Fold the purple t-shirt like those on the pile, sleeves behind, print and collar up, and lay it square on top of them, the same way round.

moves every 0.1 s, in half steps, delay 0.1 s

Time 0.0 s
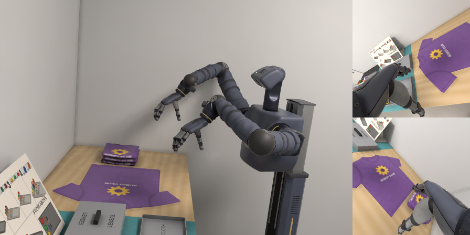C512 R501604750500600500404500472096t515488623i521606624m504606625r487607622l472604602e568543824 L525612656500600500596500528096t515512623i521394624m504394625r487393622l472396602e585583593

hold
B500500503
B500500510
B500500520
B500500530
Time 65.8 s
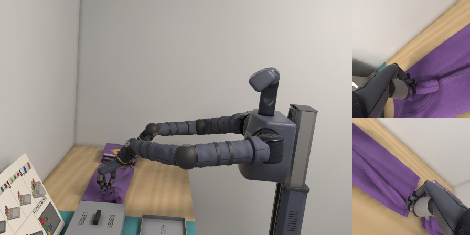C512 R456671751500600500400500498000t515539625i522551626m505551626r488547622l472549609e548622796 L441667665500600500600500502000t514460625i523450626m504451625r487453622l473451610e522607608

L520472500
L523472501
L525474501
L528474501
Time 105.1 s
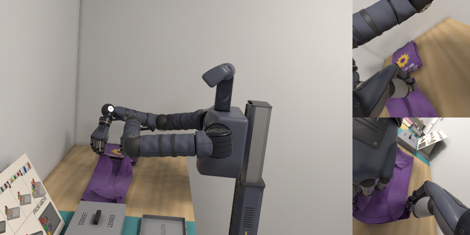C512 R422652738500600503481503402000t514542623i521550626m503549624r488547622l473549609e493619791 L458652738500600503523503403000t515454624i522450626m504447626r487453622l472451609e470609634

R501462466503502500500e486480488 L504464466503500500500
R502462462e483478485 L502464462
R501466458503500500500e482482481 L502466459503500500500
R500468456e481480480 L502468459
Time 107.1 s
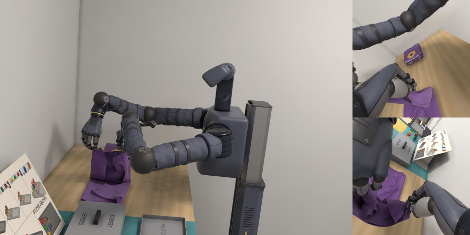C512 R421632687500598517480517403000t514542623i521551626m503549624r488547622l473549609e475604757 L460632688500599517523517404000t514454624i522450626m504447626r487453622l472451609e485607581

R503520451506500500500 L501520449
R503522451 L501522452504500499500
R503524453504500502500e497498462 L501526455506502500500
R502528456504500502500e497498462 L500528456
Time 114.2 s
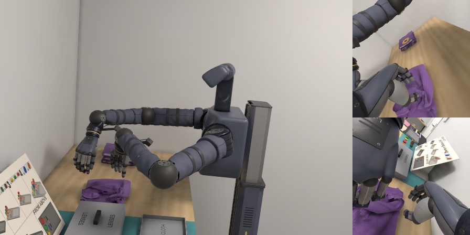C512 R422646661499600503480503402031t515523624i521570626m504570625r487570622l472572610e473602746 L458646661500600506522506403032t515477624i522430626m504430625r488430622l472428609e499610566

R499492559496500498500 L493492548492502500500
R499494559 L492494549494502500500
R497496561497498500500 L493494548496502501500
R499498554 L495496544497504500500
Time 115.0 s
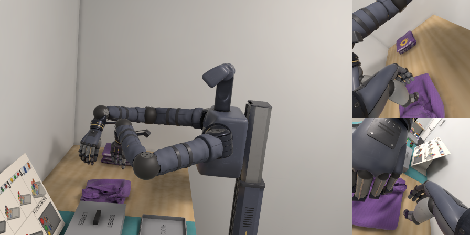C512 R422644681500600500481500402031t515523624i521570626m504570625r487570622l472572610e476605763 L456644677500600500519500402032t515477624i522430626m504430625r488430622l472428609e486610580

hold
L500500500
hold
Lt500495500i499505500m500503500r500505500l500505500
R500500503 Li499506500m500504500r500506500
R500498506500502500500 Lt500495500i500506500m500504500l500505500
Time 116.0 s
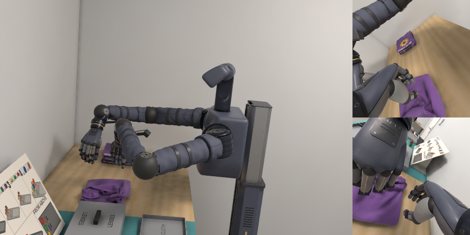C512 R422644684500600500479500402031t515523624i521570626m504570625r487570622l472572610e477605766 L455644677500600501519500402018t516470624i521438625m504436625r488437622l473435609e486610580

R502494542500512500500 L493502501t500498499i500499500
R503492547500514500500 L492502500499502499500t500494499i500501500m500502500
R506492552500516500500 L492504500t499504501i500497501
R509492555500518500500 L490504501499502499500t500500501i500501500m500501500
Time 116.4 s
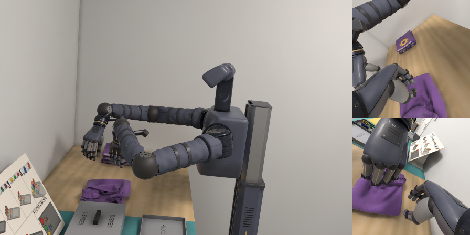C512 R422643693500600500471500404031t515523624i521570626m504570625r487570622l472572610e480605774 L454645677501600500518499402012t516465623i521439625m504437625r488438622l473435609e485610581

R509492555500520500500 L490508501500502497500t499504501i500499500
R510492554500522500500 L489508500500502497500i500499500
R512494553499524499500e530490549 L487508498499502499500
R513494551500524500500e533490549 L487508498499504499500
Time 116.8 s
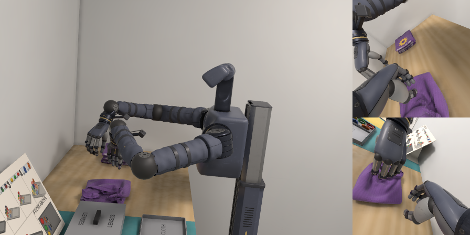C512 R424641705500600500457500410031t515523624i521570626m504570625r487570622l472572610e486604785 L452646677503600499516499401014t515467624i521439625m504438625r488438622l473435609e485611582

R520492553500526500500e534490547 L486512500497504497500t500501500
R528494553500530500500e541490552 L484514501496504496500
R533494552500532500500 L483516502496504496500
R540494550500534500500 L483518502497506497500
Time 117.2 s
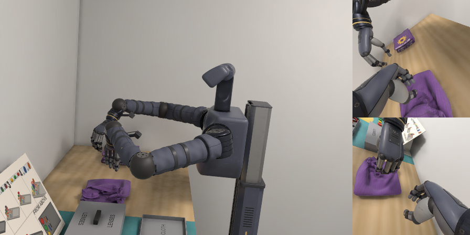C512 R429639716500600499440499420031t515523624i521570626m504570625r487570622l472572610e494602796 L449649677505600497513496401016t515468624i521438625m504438625r488438622l473435609e483611585

R543494548500536500500 L482520501497506497500
R546494545501536499500 L482522501497504497500
R544496541501536499500 L486522502497502497500
R543496534499536499500 L490522501497502497500
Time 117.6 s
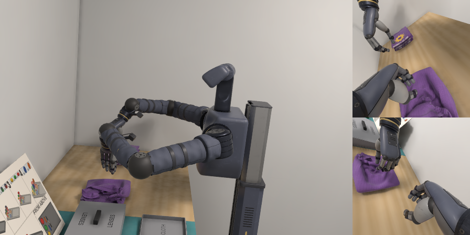C512 R438638726499600500421499438031t515523624i521570626m504570625r487570622l472572610e504600805 L445653677508600494510494401016t515469624i521438625m504438625r488438622l473435609e481613589

R542498526499536499500 L494522500e498502504
R541500522501538499500 L496522498
R539500521501538499500 L496522498
R538500516501538499500 L496524498
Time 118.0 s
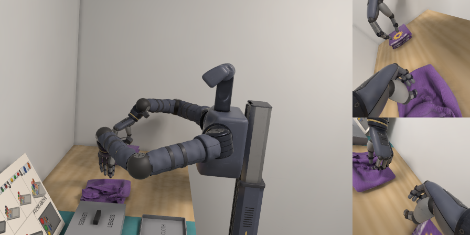C512 R448638733499600499406499466031t515523624i521570626m504570625r487570622l472572610e513599811 L443658677509599493509492401016t515469624i521438625m504438625r488438622l473435609e481615590

R535500514500536500500 L499522499
R532500511500532500500 L499520499
R528500509501528499500 L499518499
R524500508501524499500e497490500 L499516499
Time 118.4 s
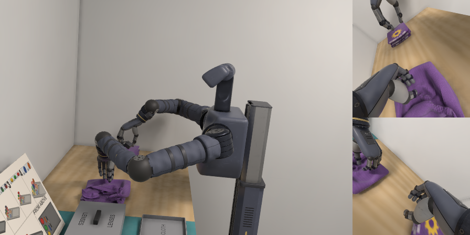C512 R454638736499600499401499488031t515523624i521570626m504570625r487570622l472572610e514599812 L443662677509599493509492401016t515469624i521438625m504438625r488438622l473435609e481617590

R520500503500520500500 L500512500
R516500502500516500500 L501508499
R511500500501510499500 L501506499
R506500500501506499500
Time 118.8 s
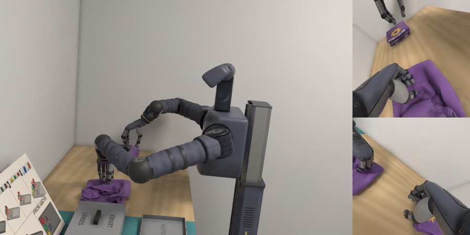C512 R459638737499600500400499504031t515523624i521570626m504570625r487570622l472572610e513598812 L442665677509599493509492401016t515469624i521438625m504438625r488438622l473435609e481618590

R501500499 L500502500
hold
hold
hold
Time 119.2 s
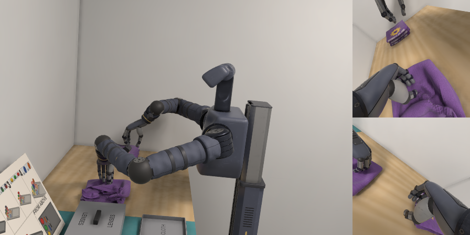C512 R460638737499600500400499507031t515523624i521570626m504570625r487570622l472572610e512598811 L442666677509599493509492401016t515469624i521438625m504438625r488438622l473435609e482618590

hold
L500502497
L500504494
L500508489
L500510483501500499500
L501508477
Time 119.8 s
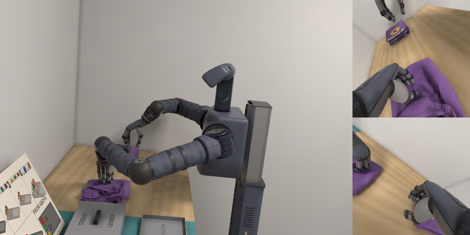C512 R459638737499600500400499507031t515523624i521570626m504570625r487570622l472572610e512598811 L443667675510599494509493401016t515469624i521438625m504438625r488438622l473435609e483619589

L501506472
L501502466
L502500465
L501500463
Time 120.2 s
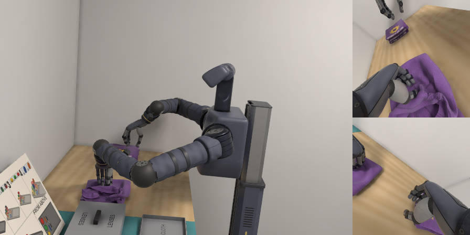C512 R459638737499600500400499507031t515523624i521570626m504570625r487570622l472572610e512598811 L443668669510599494509493401016t515469624i521438625m504438625r488438622l473435609e485619586

L501502463i500499500r500502500l500502500
L501500463t501495499i500502500m500501500r500505500l500505500
L501500463t501494499e516492476
L501500463t501494499e516490476
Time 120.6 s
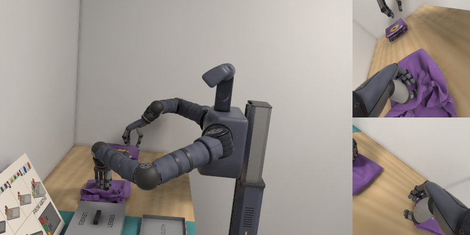C512 R459638737500600500400500507031t515523624i521570626m504570625r487570622l472572610e512598811 L443668661510599494509493401013t515467624i521439625m504438625r488441622l473438609e488619580

L501500463i500502499m500501499l500502500
L501500463t499505501i500498500m500499500r500495500l500495500
L501502460
L501502460m500499501
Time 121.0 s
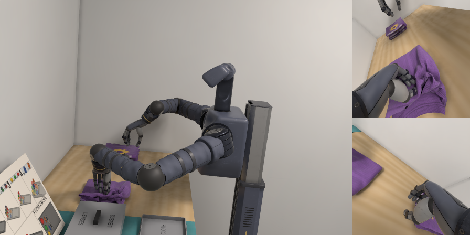C512 R459638737500600500400500507031t515523624i521570626m504570625r487570622l472572610e512598811 L443668653510599494508493401010t515464623i521440625m504439625r488440622l473438609e492618576

L502502462t500503501
L501502463
L501500466
L501496466
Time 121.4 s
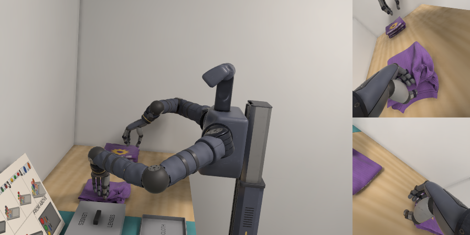C512 R459638737500600500400499507031t515523624i521570626m504570625r487570622l472572610e512598811 L443669645510599494509493401016t515469625i521438625m504438625r488437622l473435609e496618571

L502490470
L501478477
L499468487
L497464497
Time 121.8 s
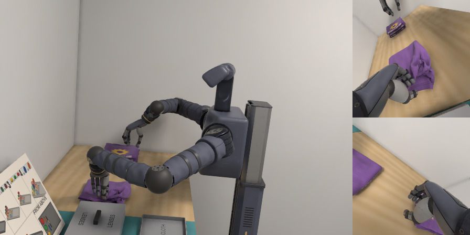C512 R459638737499600500400499507031t515523624i521570626m504570625r487570622l472572610e512598811 L443664639509599494509493401016t515469625i521438625m504438625r488437622l473435609e498616568

L498462504500500500500
L497460508
L493462510e490482504
L493466513e487482507
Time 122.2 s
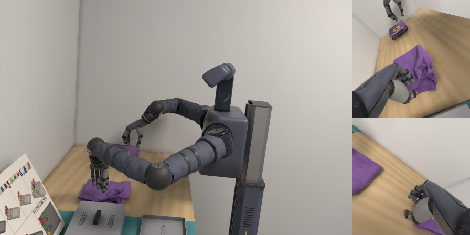C512 R459638737499600500400499507031t515523624i521570626m504570625r487570622l472572610e512598811 L442657640509599494509493401016t515469625i521438625m504438625r488437622l473435609e498614568

L493470513
L494478514
L493482515
L491482520
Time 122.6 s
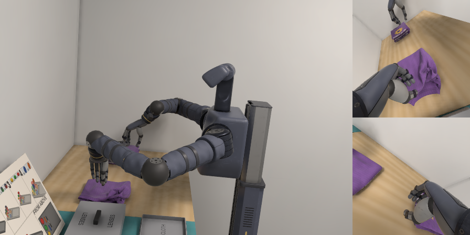C512 R459638737499600500400499507031t515523624i521570626m504570625r487570622l472572610e512598811 L441652643510599494508493401016t515469625i521438625m504438625r488437622l473435609e495611570

L490482524
L488484528
L488486531
L487486532
